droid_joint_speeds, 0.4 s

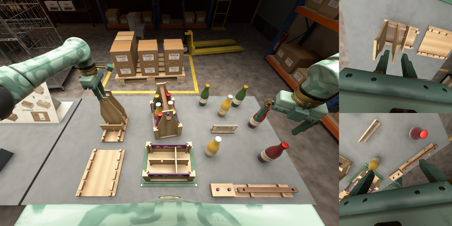R joints 112 78 -116 120 -120 98 -141, 360 -377 309, -1 0 -100, -48 -88 0, 110. L joints 80 37 -81 58 116 -108 -35, 566 331 255, -5 -1 -100, -100 0 5, 30. Torso joints 461. Base. Head 0 52. Camera 107 0 692, 62 0 -78, 0 -100 0

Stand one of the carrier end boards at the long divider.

[0.00, 0.00, 0.00, 0.00, 0.00, 0.00, 0.00, 0.00, 0.00, -0.01, 0.00, -0.01, 0.00, 0.00, -0.01, 0.73, 0.000, 0.000, 0.000, 0.000, 0.00, 0.00]
